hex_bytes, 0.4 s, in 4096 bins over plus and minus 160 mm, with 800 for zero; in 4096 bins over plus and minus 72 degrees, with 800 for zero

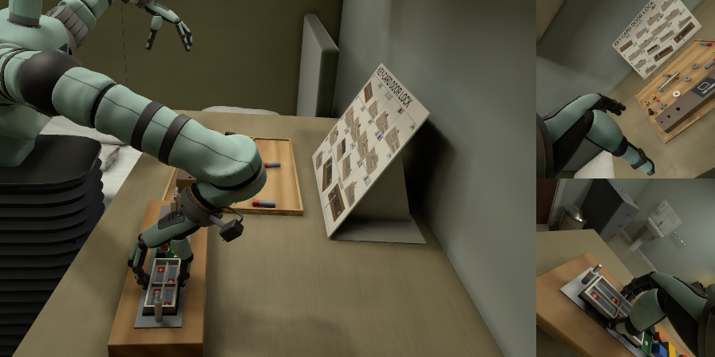R -130 443 602, -1 100 1, -100 -1 -5, 35, tips 12 15 105, 20 62 105, 6 62 105. L -247 243 1329, 0 100 0, -99 0 -12, 81, tips 13 10 103, 18 -89 104, 3 -90 105. Base. Camera 1327, 2 41 91, 100 -5 0

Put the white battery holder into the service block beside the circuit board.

8008008008008008008BB7D26B68598148B782680087C815800800800800800800000800800800800800800800800800800800800
